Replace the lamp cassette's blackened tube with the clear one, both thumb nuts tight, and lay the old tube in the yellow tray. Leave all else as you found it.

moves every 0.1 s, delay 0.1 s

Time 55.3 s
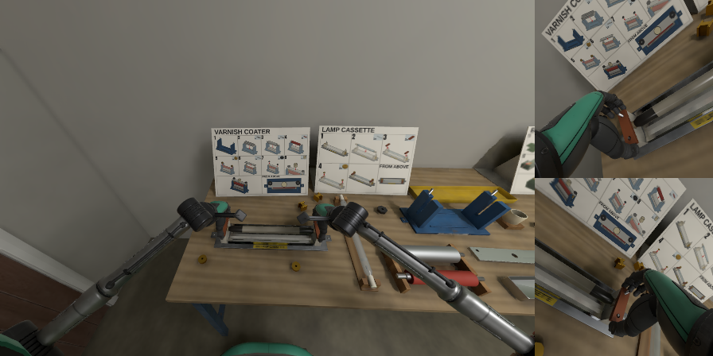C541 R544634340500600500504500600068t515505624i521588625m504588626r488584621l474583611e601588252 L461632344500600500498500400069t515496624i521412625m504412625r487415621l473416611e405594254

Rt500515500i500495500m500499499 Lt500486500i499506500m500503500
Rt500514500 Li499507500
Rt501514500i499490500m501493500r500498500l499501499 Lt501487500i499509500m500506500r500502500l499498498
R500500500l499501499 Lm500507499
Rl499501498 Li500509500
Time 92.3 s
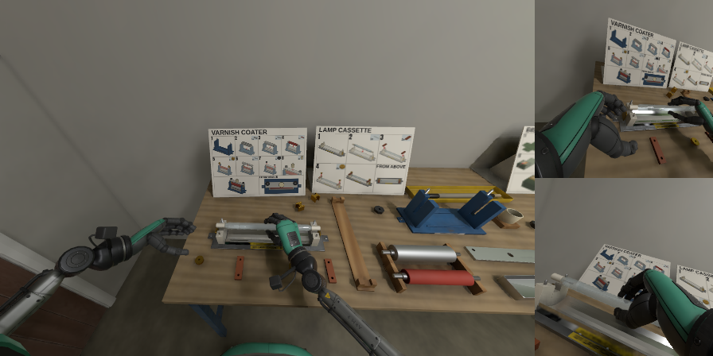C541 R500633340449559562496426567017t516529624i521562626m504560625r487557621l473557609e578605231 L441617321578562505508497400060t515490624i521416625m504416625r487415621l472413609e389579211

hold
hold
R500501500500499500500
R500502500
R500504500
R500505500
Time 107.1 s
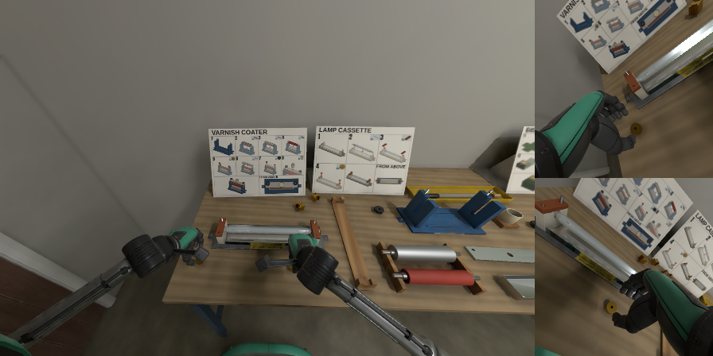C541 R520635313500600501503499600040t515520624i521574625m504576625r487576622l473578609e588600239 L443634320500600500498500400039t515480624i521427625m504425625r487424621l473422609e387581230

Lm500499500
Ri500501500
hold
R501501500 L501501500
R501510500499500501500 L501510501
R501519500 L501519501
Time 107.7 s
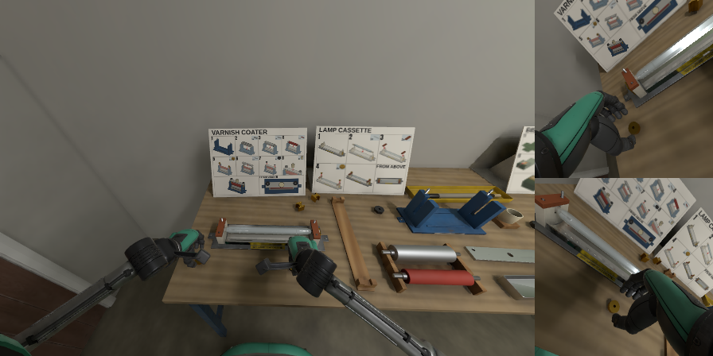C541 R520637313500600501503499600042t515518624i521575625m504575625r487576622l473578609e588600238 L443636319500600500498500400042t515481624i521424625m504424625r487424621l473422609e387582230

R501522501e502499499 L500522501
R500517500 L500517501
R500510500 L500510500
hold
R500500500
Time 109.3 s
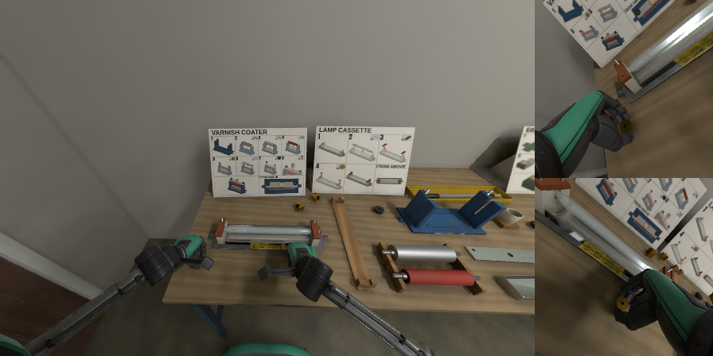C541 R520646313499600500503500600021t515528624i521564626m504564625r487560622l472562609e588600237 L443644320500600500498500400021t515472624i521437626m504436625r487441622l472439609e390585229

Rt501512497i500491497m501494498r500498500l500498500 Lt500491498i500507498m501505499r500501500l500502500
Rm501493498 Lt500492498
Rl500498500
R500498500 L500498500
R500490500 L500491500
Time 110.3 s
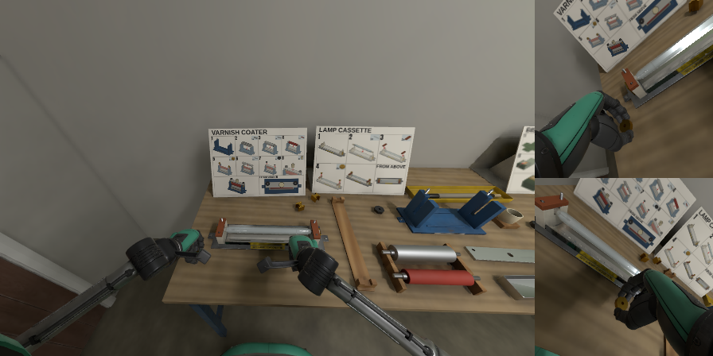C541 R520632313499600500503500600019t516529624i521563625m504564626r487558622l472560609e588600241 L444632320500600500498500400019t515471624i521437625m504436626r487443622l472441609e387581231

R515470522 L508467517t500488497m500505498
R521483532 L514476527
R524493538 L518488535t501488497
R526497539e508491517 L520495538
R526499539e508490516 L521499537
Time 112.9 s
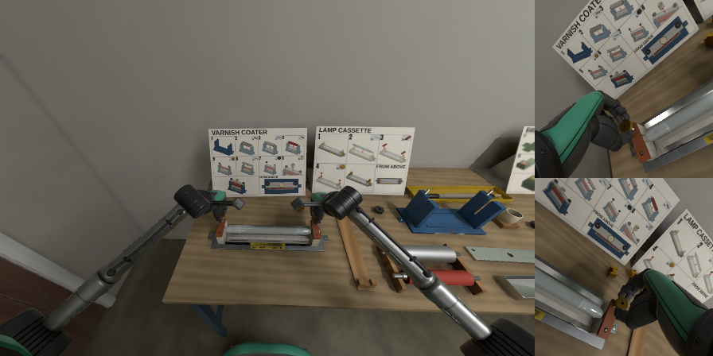C541 R541627346503600500503500600020t515529624i521563626m504564626r487558622l472560609e591594255 L459625349498600503498503400019t515471624i521437626m504436626r487443622l472441609e405593258

R500504500 L500505499
R500504500 L500505499
R500505500 L500505500
R500504500 L500503500
L500501500
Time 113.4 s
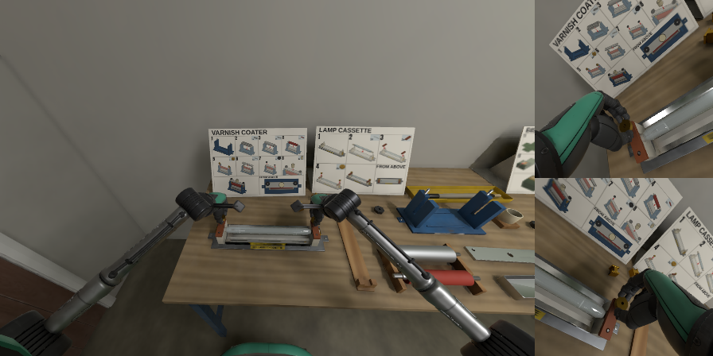C541 R541629346503600500503500600020t515529624i521563626m504564626r487558622l472560609e591594255 L459627349498600503498503400019t515471624i521437626m504436625r487443622l472441609e406593258

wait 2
Rt500507498i500496499m500497499 L500500500t501495499i500503499m500502499
R500501500t500499500i500499500m500499500 Lt500499500i500500501m500501500
Ri500501500m500501500r500501500l500501500 Lt500501500i500499500m500499500r500499500l500499500
R498500501t500499500i500502500m500502500r500502500l500502500 L498499501t500502500i500498500m500498500r500498500l500498500
R487500507500500501500t500498500i500503500m500503500r500503500l500503500 L487499506498499499500t500502500i500498500m500497500r500497500l500497500
R476500509500499502500t500497500i500503500m500503500r500504500l500504500 L476499509497498497500t500503500i500497500m500497500r500496500l500496500
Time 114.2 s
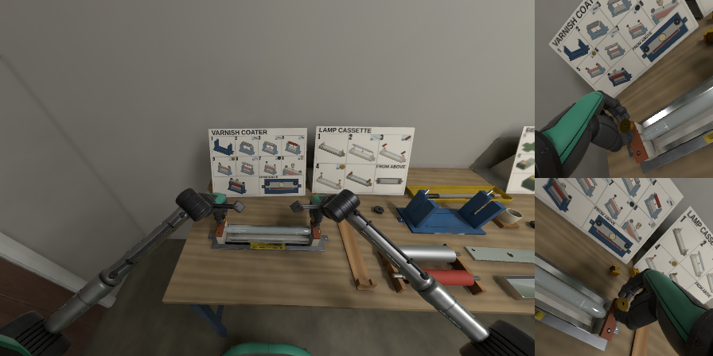C541 R539629347502600500503500600025t515526625i521565626m504566626r487560622l472561609e589595256 L457627350498600502498502400026t516475625i521435626m504434626r487441622l472439609e405593258

R475500492500498502500t500493500i500509500m500508500r500511500l500510500 L480500493498497498500t499507499i500491499m500492499r500489500l500491500
R484500473t500492500i500509500m500509500r500515500l500512500 L495501474499498499500t500509499i500490499m500492499r500484500l499484500
R502500472501499500500t500494500r500511500l500512500 L512500474500498500500t500506500r500488500l500486500
R518499485500498500500r501505499l500508500 L521498488500498500500r500493500
R527500496i500501499m500501499 L528499497
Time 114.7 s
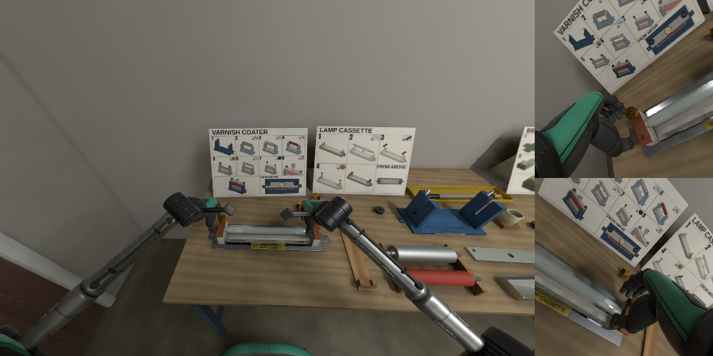C541 R534629340500600501500499600042t515518625i521575626m504575626r488584623l472575609e589597253 L455627344500600501502501400046t515483624i520419626m504425625r487425622l472423610e402592253

R531501499499499500500r499490498 L532499499499499500500t500499500i502509500
R533501498m499495499r499488498e521489491 L532499497i501512500
R530500499500500500500m498490499 L530499499500499500500i500508499m502507499
R522500513500500500500i498493500m499490499r500499500 L516500514i500501500m501509499
R509500528500499500500t500501500i498489500m499497500r500501501 L498501529500499500500i500498500m500504500r502508499
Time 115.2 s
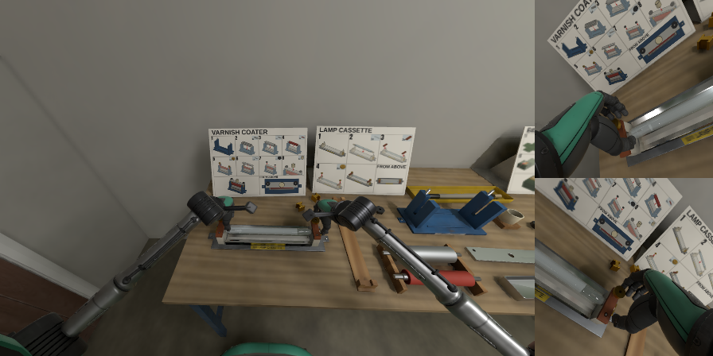C541 R547630342500600500497500600044t515518625i521579625m504574625r487574621l472578609e597592250 L467627346500600500505500400041t515482624i521428625m504425625r487421622l472422610e412596259

R491499529500499500500m500501500r500502501 L477500528500498500500m499500500e495492513
R476500517500498500500i500499500 L466501514500498499500m500499500r501501500
R467499503i500501500 L464500500r500499500
R465498493501498500500 L470499490500498500500m500499500
R471498477t506506500 L483499478t494494499
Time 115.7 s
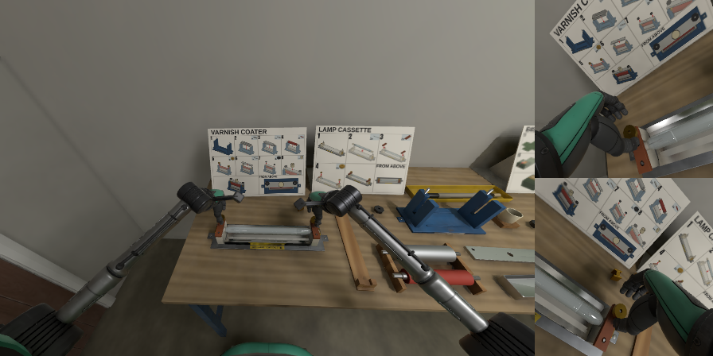C541 R536629349500600500494500600044t513516625i521575626m504575625r487576622l472578609e589594258 L453627352500600500508500400044t516484625i521425625m504425625r488424621l472422610e406593259

R485500466500499499500 L499501468500498500500
R504501473500498500500t501501500 L514500476t500499500
R520500489 L522499491500498500500
R529501499499499500500t499500500 L528500500
R531502501499499500500r499490499 L532500501499499500500i502508499
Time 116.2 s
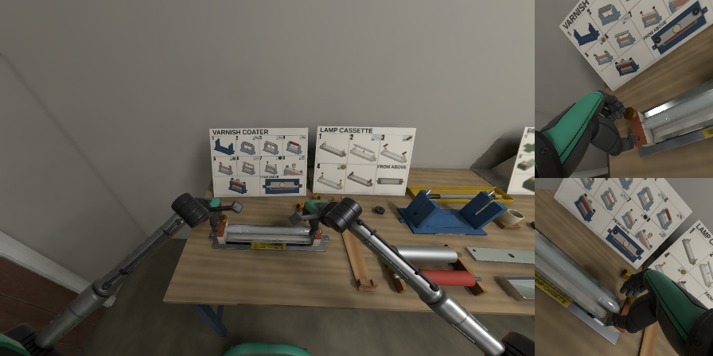C541 R537629339500600501490499600042t516519625i521575626m504576625r489585622l472578609e594594251 L457627344500600501512501401046t515481624i519416626m504424625r487424621l472422610e406594253

R533502500r499488499 L533499500i501512499
R530501502500500500500m498490499 L531499502500500500500i500509499m502507499
R521501515500500499500m499490498r499500500 L515499516500499499500i500501500m502509499
R507500528500499500500i498489499m500497499r500502500 L495500529i500498501r502508500
R489499527500499500500m500501500 L475500526500498500500m499500500
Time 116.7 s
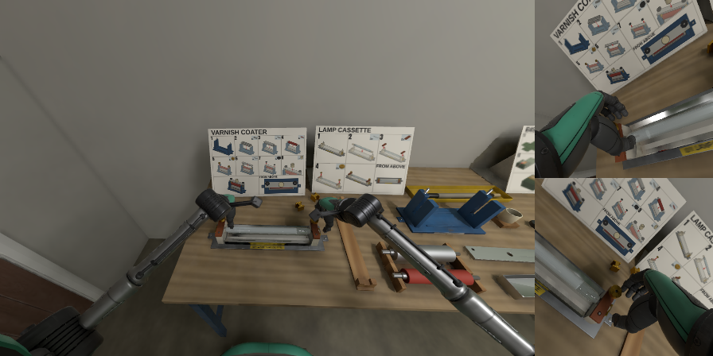C541 R547630347500600500488500599041t515518625i521575625m504573625r487574621l472578609e597591253 L465627351500600500514500401040t515481624i521427625m505426625r487424622l472422610e415597263

R476500515500498500500i500499500e485503519 L465501511i500498500m499499500r500501500e482492497
R467500501500498499500i501501501r500501500 L465500496500498500500e476493487
R465498490i501502500 L471499487r500499500
R473498475501499500500t506506500 L485499476501498500500t493495499
R488500464500498500500 L502501469t497497500
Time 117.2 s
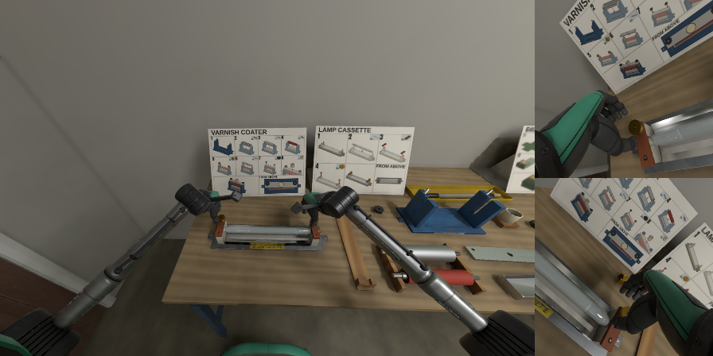C541 R534629345501600500485500599042t514518625i521575625m504575625r487576621l472578609e591593257 L452627349500600500517500402042t515482624i521425625m504425625r488424622l472422610e406594256

R507501473t501501500 L516500478500498500500t500499500
R520500491500498501500 L523499493t501500500
R528501502r500494500 L528500502499499500500
R531502504499499500500r499489500 L531500503499499500500i502508500
R533502503r499488499 L532499503i502511500
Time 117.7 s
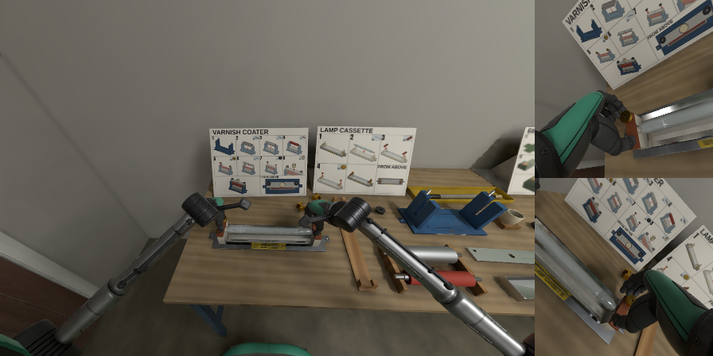C541 R539629339500600501481499598045t515519625i521575625m505581626r488582622l472578609e598592250 L460628344500600501521501402047t515481624i520418625m503421626r488424622l472422610e411596255

R530501504499500500500m499491499 L530499504500499500500i501509500m502507499
R520501517500500499500i498494500m500490498r499500500 L514499517i500501500m502509499
R504500529500499500500i498489500m500497500r500503500 L493500528500499500500i499498500m501503500r501508499
R486499526500498500500m500501500 L473500523500498500500m500499500
R474500512i500499500 L464501508500498499500r500501500e480493495
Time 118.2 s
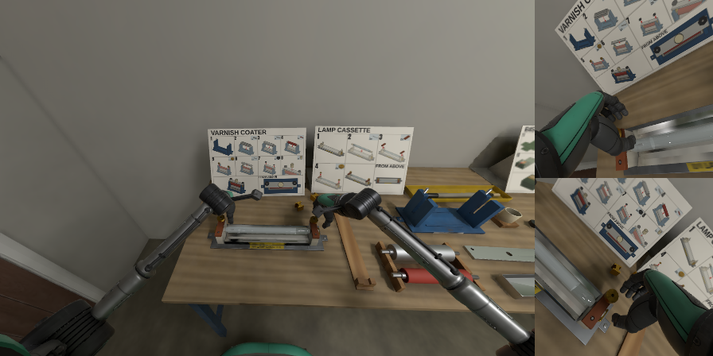C541 R545630349500600500478500598040t515519625i521574626m504574625r487575621l472578609e597589256 L462627354499600500524500403041t515481624i521425625m505426625r487425622l472422610e416597263

R467500498i500501500 L465500494r500499500
R466498488 L472499486
R475498473 L486499475t493494500
R491501464 L504500469
R509501474 L518500478t499499500
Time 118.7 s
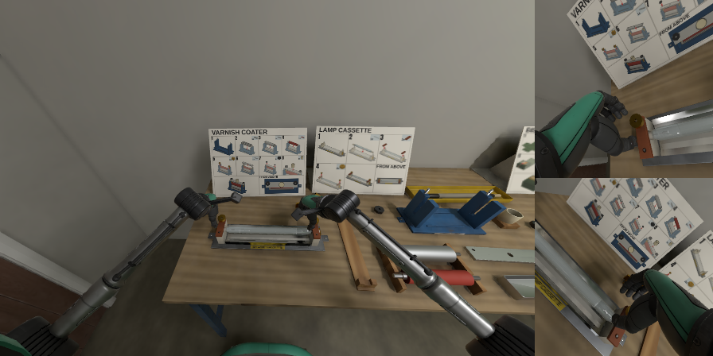C541 R533630342500600500478500598042t515518625i521575626m504575625r487576621l472578609e593593256 L453627347500600500524500403042t515482624i521425625m504424625r487424622l472422610e408595256

R521500493 L524500494t501500500
R527501504 L527500504t501501500i501503500
R530502506r499489500e516488496 L531500505i502507500
R532502504r499488499 L532500504i502511499m500501500
R529501505m499491499r500494500 L529499505i501508499m501507499
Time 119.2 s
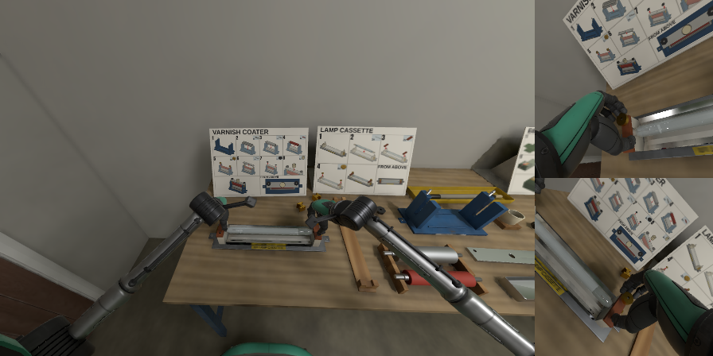C541 R543630340500600500477500597048t515519625i523581626m504582626r488575622l472578609e602589249 L464628345500600500525500403045t515482624i521425626m503418626r486421622l472422610e416598257

R519501517m500491498r500501500 L513499517i500501500m501509499
R504500529i498489499m500497500 L492499528m500503500r502508499
R486499526500500500500i499495499m500501500 L473500523i500497500r501505500
R474500512i500499500 L464501507m500499500r500501500e477493494
R467499497i500501500 L465501493i500499500m500499500
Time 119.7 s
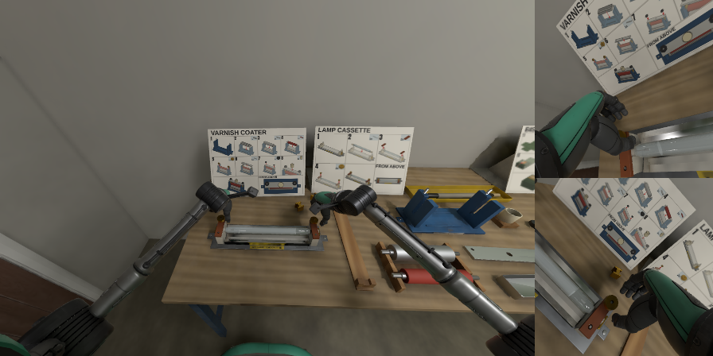C541 R544630350500600500478501597041t515519625i520573625m504575625r488575622l472578609e597589256 L461628354500600500524500403041t515482624i521425625m504426625r488425622l472422610e417597263

R466498487 L472499485
R475498473i500501500 L486499475t494494499
R491501464 L504500469
R509501475 L518500479t500499500
R521500493 L524499494
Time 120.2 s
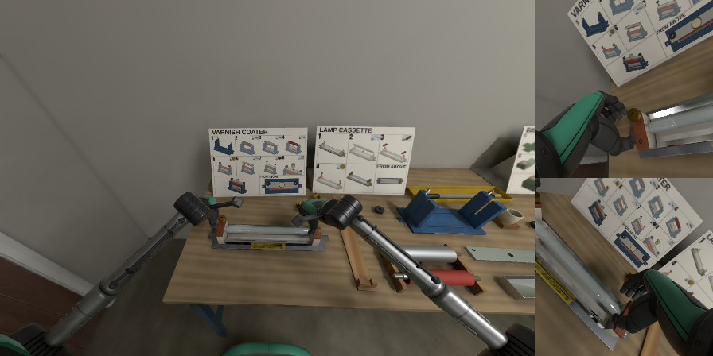C541 R534630339500600501478499597042t515518625i521575625m504576625r488578622l472578609e595592253 L455628343500600501524500403042t515481624i521424625m504425625r487424622l472422610e408596254

R527501504 L527500504
R530502506r499489499 L531500505i502508500
R532502504m499496500r499488499 L532500504i502511499
R529501505m499491499r499494499 L529499505i501508499
R519501517m499491499r499500500 L513499516i500501500m501508498
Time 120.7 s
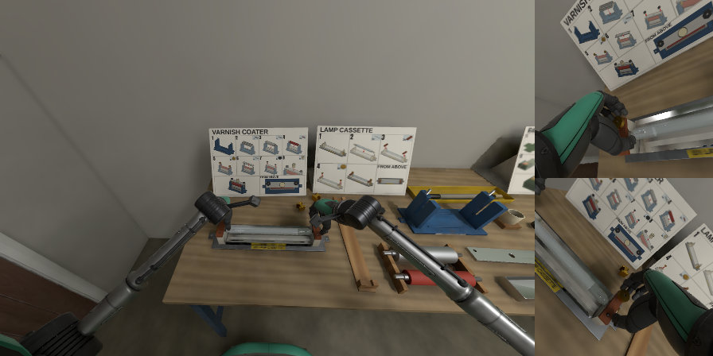C541 R545630340500600500477500597048t515519625i522584626m504579626r488574621l472578609e602589249 L466628346500600500525500403043t515482624i521426625m504421626r486418622l472422610e416598257

R505500529i499489500m500497500r500503500 L495499528i500498500r502508499
R497499525i500495500m500501500 L488500525m500501500
R497499512i500499500 L492501512i500498500m500499501r500501500
R499499502i500501500
Lm500499500r500499500
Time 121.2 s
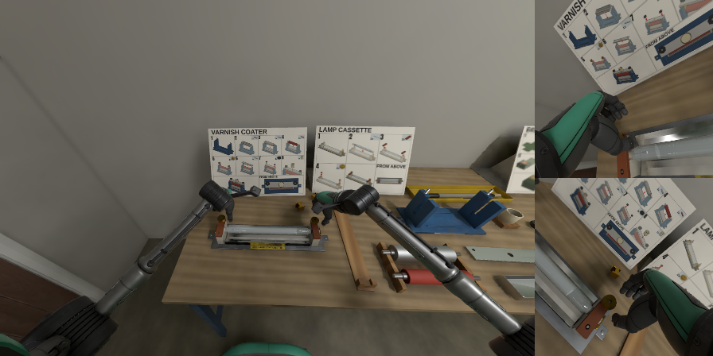C541 R547630349500600500478501597041t515519625i521574625m504575625r488576621l472578609e599588255 L465628354500600500524500403042t515482624i521425625m504425625r488425621l472422610e419597263

Ri500501500
hold
R494500501 L492500500
R482500501 L477500498e482495493
R472499498 L468500493
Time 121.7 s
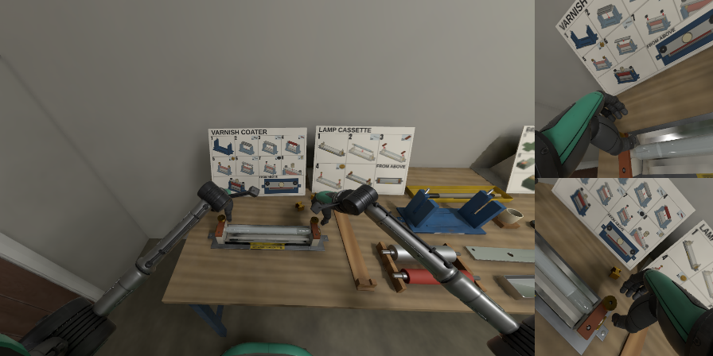C541 R544630350500600500478500598042t515518625i521575626m504575625r488576621l472578609e596589256 L461628354500600500524500403042t515482624i521425625m504424625r488424621l472422610e415596262

R466499493 L469499489
R469499481 L478500481t494497499
R481500467t504506500 L494500471t495495499
R499501467t501502500 L511500472t499499500
R515500483t500500499 L522499486
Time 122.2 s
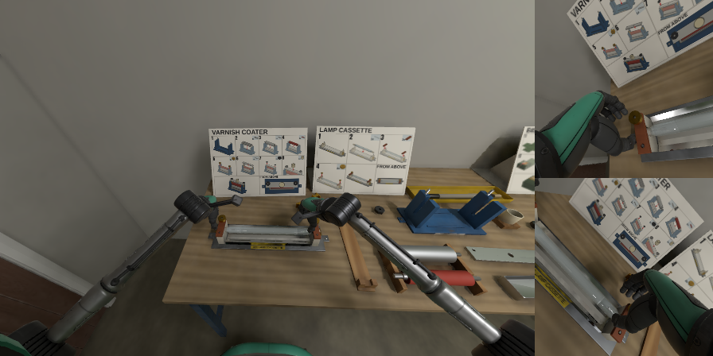C541 R534630339500600501478500597041t515519625i521575625m504575625r488578622l472578609e596592252 L455628343500600501524500403042t514481624i521424625m504424625r488424621l472422610e408596253

R525500500t500499500r500498500e516489494 L526499501
R530501506r499492500e516488497 L530500506i501506500
R531501505r499488499 L531500505i502511500
R532501503m499493499r499490499 L532500502i501510499m501505499
R524501511m499490498r500498500 L521499510i500503500m501509499
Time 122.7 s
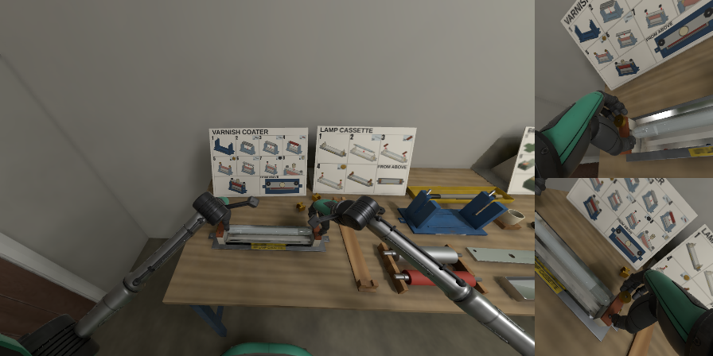C541 R543630340500600500477500597049t515518625i523582626m504582626r488575621l472578609e602589249 L464628345500600500525500403045t515482624i521425626m503418626r487420622l472422610e415598256

R512501525i498490499r500502500 L503499524i500499500m501507499r501507500
R494500529i499491499m500499500 L481500527m500501500r501508500
R479499519i500498500m500501501r500502500 L467500516m500499500r500502500
R469499504 L464501500e475493490
R465499493i500502500m500501500 L468499490r500499500
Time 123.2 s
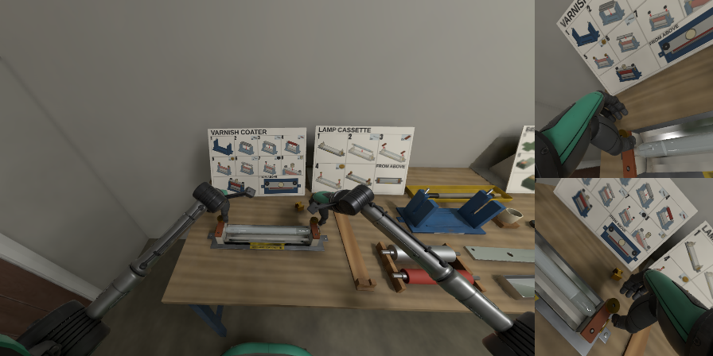C541 R542630349500600499478501597043t514516625i521574625m504575625r488576621l472578609e597589256 L459628353500600500524500403043t517483625i521425625m504426625r488425622l472422610e416597262

R470499480t505505500i500501500 L478499480
R482499467t504507500 L495499470t495494499
R500501467t501502500 L511500472t499498500
R516500484 L521500487
R525501500t499499500 L525500501
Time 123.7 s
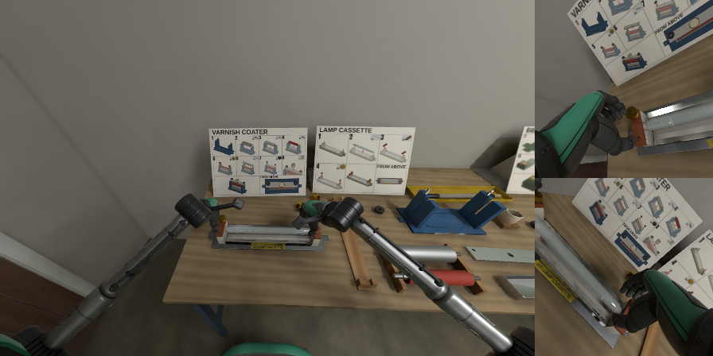C541 R535630338500600501477499597041t516519625i521575625m504575625r489583622l472578609e597591252 L456628343500600501525501403044t514481624i520420626m504425625r488425622l472422610e409596254

R529501506r499492499 L530500505
R530502505r499489499 L532500504i502510499
R532502503m499494499r499491499 L533500503i500510499
R525501510m499491499r499498500 L521499510i500503500m502509499
R512501525i498491500r500502500 L503499524i500499501m501507499r502507499
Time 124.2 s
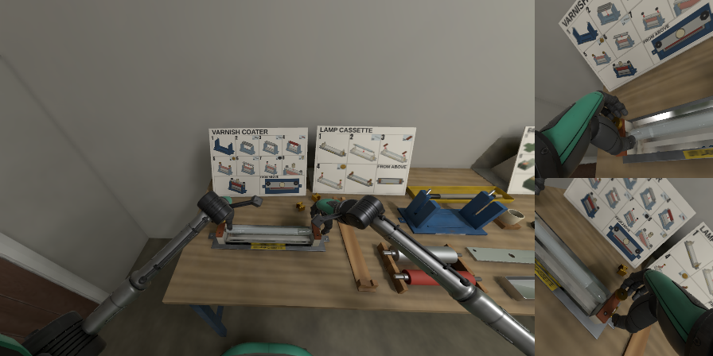C541 R546630341500600500477500597047t515518625i522584626m504577625r487573621l472578609e602588249 L467628346500600500525500403042t514481625i521427625m504423625r486417622l472422610e417598258

R494499529i499491499m500499500 L482499527m500501500r501508499
R479499519i500498500m500501500 L467500516r500502500
R470500504 L463501500e475493489
R465499493i500502500 L468500489m500499500r500499500
R470498480t505504500 L478499480r500499500
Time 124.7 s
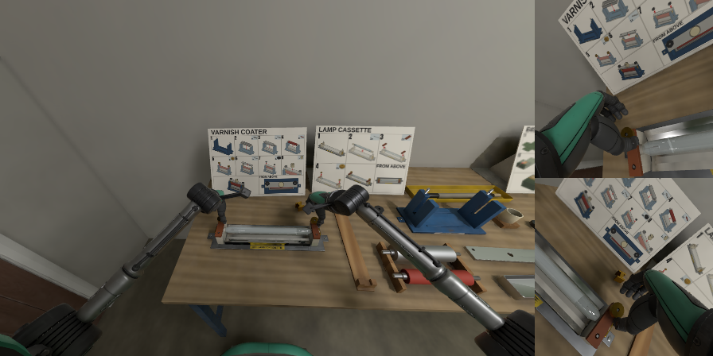C541 R540631349501600499478501597047t510513625i521574625m504575625r488576621l472578609e595590257 L456628352501600500524500403046t520486625i521425626m504425625r488425622l472422610e414596261

R482499467t505507500e505503484 L495500470t495494499
R500501468t501502500 L511500473t499498499
R515501484 L522500487
R525501499 L526500500t501501500
R529502505r499493500 L530500505i501505499
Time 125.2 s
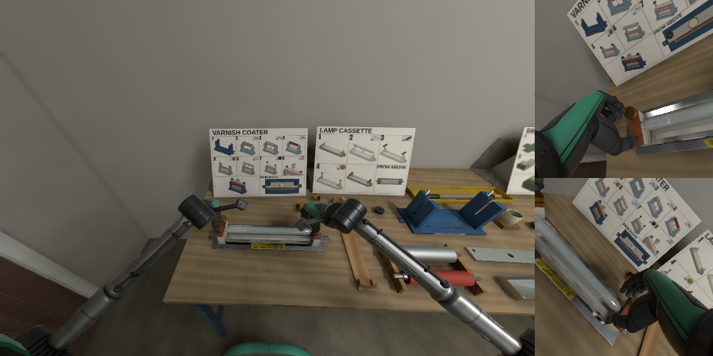C541 R536630339500600501477499597042t515519625i521575625m504575625r489584622l472578609e598591252 L457628344500600501525501403044t514481624i519418626m504425625r488424622l472422610e410597254

R531502505r499489500 L531500504i502511499
R532502504r499491500 L533499503i501510498
R525501511m499490499r500498500 L521499510i500503499m501509498
R511500525i498490500m500495499r500501500 L503499524i500499500m500506499r502507499
R494499529i499491500m500499500r500503500 L481499527m500501500r501508499
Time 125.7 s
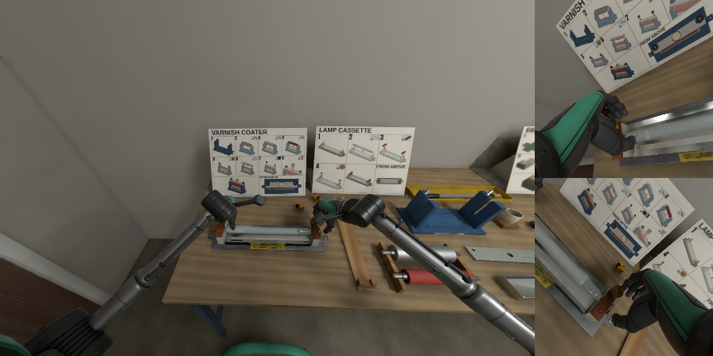C541 R547631343500600500477500597043t515519625i521578625m504575625r487573622l472578609e602587250 L467628348500600500524500403041t515482624i521427624m504425625r487421622l472422610e418599260

R479499519i500498500m500501500 L467500516r500502500
R470500504m500502500 L464501500e475494490
R466499493i501502500 L468499489m500499500r500499500
R469499480i500501500 L478499480r500499500
R482499467t506507499i500501500 L495499470t494494499
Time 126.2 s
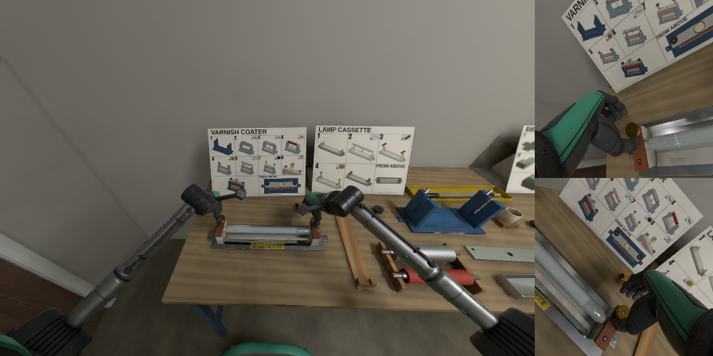C541 R536630348500600500478500597045t513515625i521575625m504575625r487576622l472578609e594590258 L453628351500600500524500403044t517485625i521425625m504425625r488425622l472422610e411596259

R500501467t502502500 L511500473t498498500
R515500483t501500500 L521500487t500499500
R524500499t499499500 L526500500t501500500
R529501506r499491499 L530500505i501505500
R531501506r499488499 L532500504i502510500
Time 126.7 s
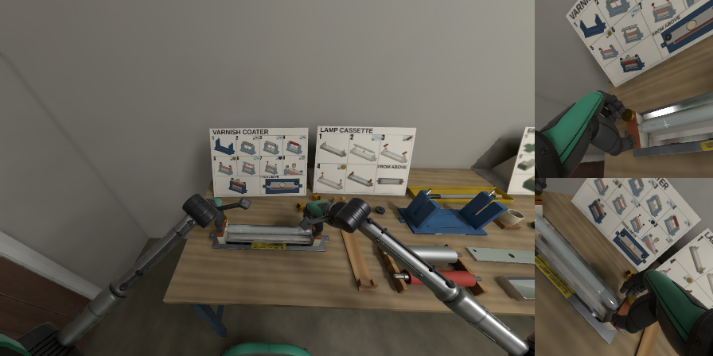C541 R538630339500600501476499597043t515518624i521575625m505577625r489585622l472578609e599590251 L460628344500600501525501403046t515481624i520416625m504424625r488424622l472422610e412597254

R535501505r499487498 L534499503i501511500
R530501513m498491499 L525499511i500507499m502508499
R517501527i498494499m499490498r500501500 L506499525i499500500m502510499
R497500529i498491499m500497499 L484499527i500498500m501503500r502507499
R480499519i500498500m499500500r500504501 L468500515i500497500m500499500e483491501
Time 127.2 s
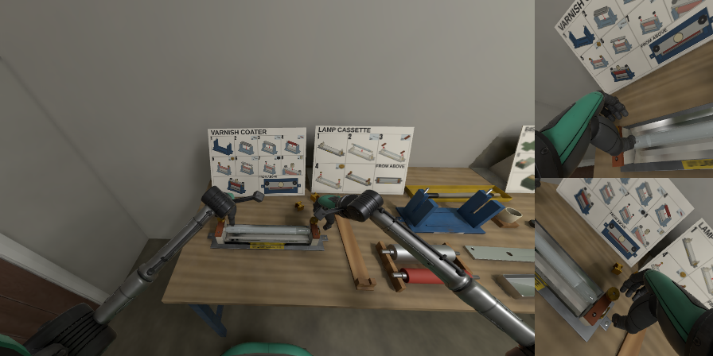C541 R546630347500600500477500597042t515518624i521576625m504574625r487573621l472578609e600587253 L465628352500600500525500403039t515481624i521427625m504426625r487424622l472422610e418598262

R469499504m500502501 L463501499i500498500r500501500
R465498493 L467499490r500499500
R469499479t506503500 L478499480t495498500
R481499466t509507500e505504485 L494499470t493495500
R499501467t503503500 L511501472t498498500
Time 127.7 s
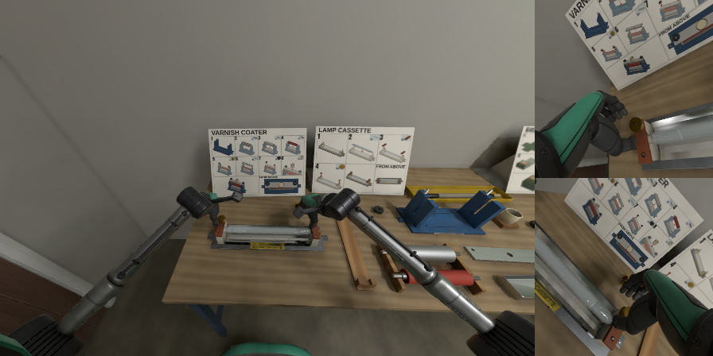C541 R534630345500600500478500597043t514517624i521575625m504576625r487576622l472578609e593592258 L452628348500600500524500403043t515482624i521425625m504424625r488424621l472422610e409596257

R515501484t500501500 L521500487
R524501500 L526499501t501500500
R530502505t499499500r499492499 L530500505i502506500
R532503505r499491499 L533500505i503510500
R534503505m499496499r499491499 L534499504i502512500
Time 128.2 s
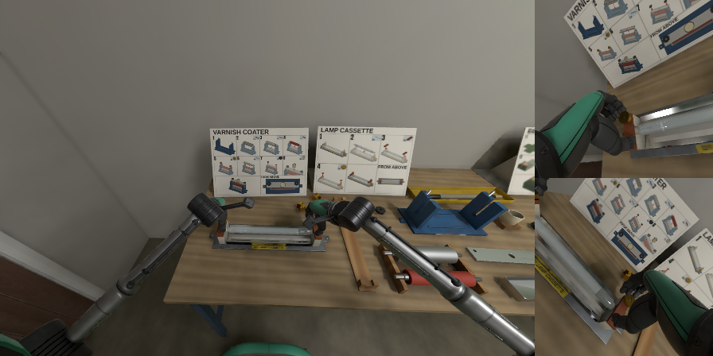C541 R541629340500600501476499597045t515519624i521575625m506582626r488579622l472578609e602589251 L462628345500600501526501403047t515481624i521418626m502420626r488424621l472422610e414598255

R526502512m498490498r500496500 L524498511m503509499
R516501526m499491498r500501501 L505499524i500500499m502510499r502506500
R497500524i497491499m500498499r500503501 L485500523i499497500m501503500r501508499
R481501506i499498499m500501500 L472502503m500499500r500502500
R478502491i499500500 L474503488e478496485
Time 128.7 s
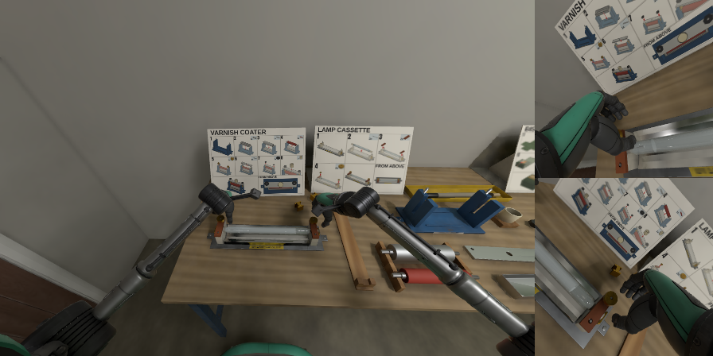C541 R545631348500600500478500597041t515518624i521574625m504574624r487575622l472578609e599587255 L463628353500600500524500403040t515481624i521426625m505427625r488425621l472422610e418598262

Ri501501500m500501501 L486500488r500499500
R496499496 L498498496
hold
hold
hold
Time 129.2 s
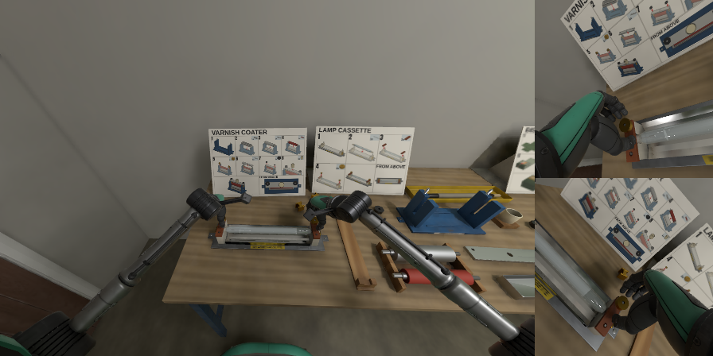C541 R541631346500600500478500597043t515517624i521575625m504575625r487576622l472578609e598589255 L458629349500600500524500403042t515481624i521425626m504424625r488425621l472422610e412597258

L499500500
Rt500501500 L498500500
hold
hold
hold
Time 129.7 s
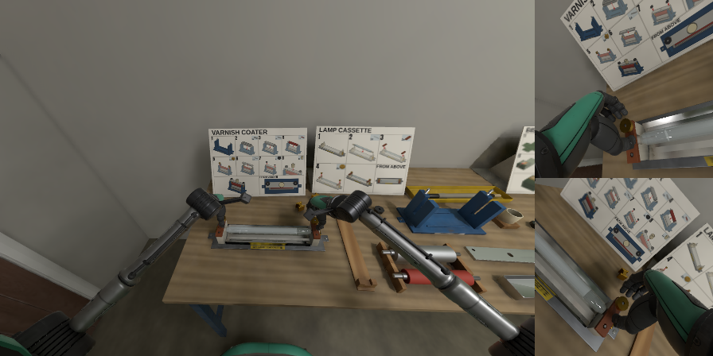C541 R541631346500600500478500598042t515518624i521575625m504575625r487576622l472578609e598589255 L458629349500600500524500403042t515481624i521425626m504424625r488425621l472422610e413597258

Rt500505500i500496500m500494500r500494500l500495500 Lt500494500i500506500m500505500r500505500l500504500
Rt500511500i500490500m500489500r500488500l500490500 L500500500t500489500i500512500m500511500r500511500l500510500
Rt500511500i500489500m500488500r500487500l500489500 Lt500488500i500513500m500512500r500512500l500511500
Rt500511500i500489500m500487500r500487500l500488500 Lt500489500i500513500m500512500r500512500l500511500
Rt500510500i500491500m500494500r500494500l500494500 Lt500502500i500504500m500505500r500505500l500506500
Rt500505498i499498499m500499498l500496500 Lt500498499i500504499m500500499r500505500l500507500
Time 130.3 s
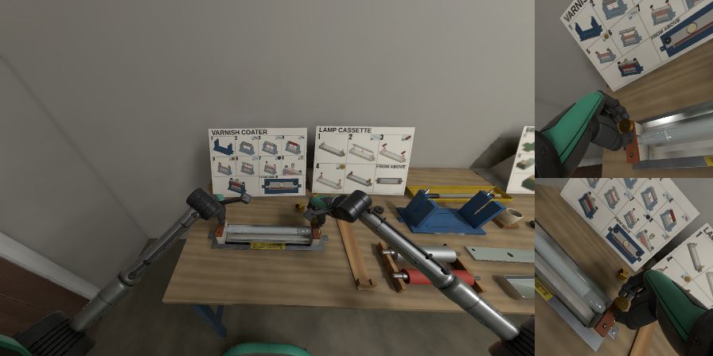C541 R541631346500600500478500598022t515528624i521565625m504564626r487562622l472566610e598589255 L458629349500600500524500403022t515473625i521436626m504436626r488437621l472433610e413597258

Rt502518494i499492497m501497497 Lt502484495i500509496m500502498r500504500l500505500
Rt504531487i499486494m501493496 Lt503470489i499515494m500506497
Rt504532486i499483494m501491496 Lt504463485i499520492m500509497
Rt504533486i499481493m501488496r500499500l500499500 Lt504466485i499521492
Rr500498500l500497500 Li499522492l501501500
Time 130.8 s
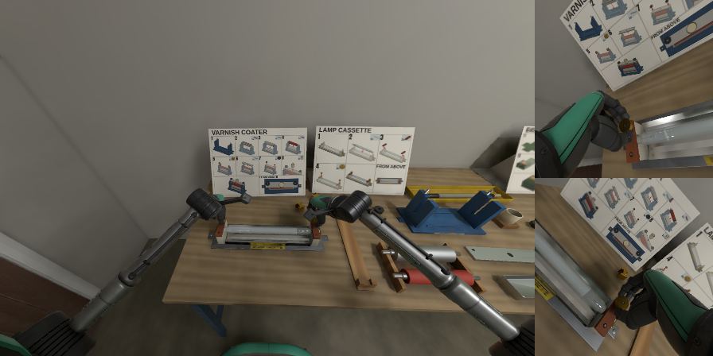C541 R541631345500600500478500597018t515531624i522564625m504564625r487559622l472562610e598589255 L458629349500600500524500403019t514470624i521436626m504437625r488443621l472440610e413597258

Lt505467486m501509496
Lm501510496
hold
hold
R500500501500508500500 L500500501500508500500
R500500501500516500500 L500500501500516500500
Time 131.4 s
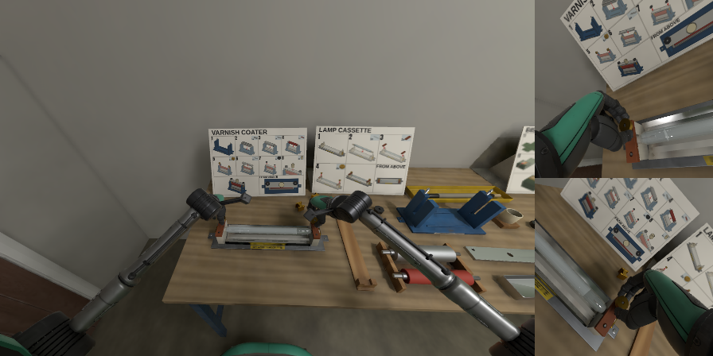C541 R541631346500600500478500598018t515530624i522564625m504563626r487558622l472559610e598589255 L458629349500600500524500403019t514470624i520436626m504437625r488443621l473441610e413597258

R500500501499521500500 L499500500500520500500
R500500501499521500500 L500500500500521500500
R501500501499521500500 L500500500500521500500
R501500501500520500500t510532486 L501500500500520499500t499467486i500524491m501507497
R501500501500513500500 L501500500500513499500
